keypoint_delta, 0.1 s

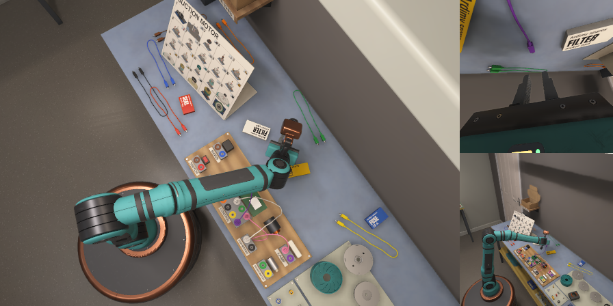R 208 1187 335, 28 64 71, -93 0 37, 24. Base. Camera 1268, -1 97 23, 100 1 0

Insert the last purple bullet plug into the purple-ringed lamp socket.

R502511499497496505497495504 B500500500
